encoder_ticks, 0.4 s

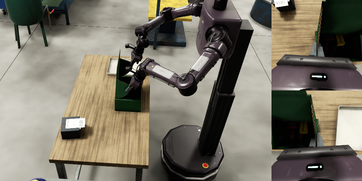R joints 60 30 -76 88 -67 -42 -53, 558 -85 194, 39 4 -92, 10 -99 0, 3. L joints 51 47 -72 100 -50 -43 -70, 559 167 192, 51 -5 -86, -12 -99 -1, 3. Torso joints 903. Base. Camera 485 1518 1332, 1 -76 -65, -100 -4 3
2727,2386,1189,3051,1286,1568,1443,3,2631,2583,1232,3181,1484,1554,1254,3,903,0,0,2048

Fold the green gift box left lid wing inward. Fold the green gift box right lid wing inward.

2685,2378,1142,3109,1386,1408,1558,0,2601,2578,1132,3231,1722,1393,1267,0,903,0,0,2048
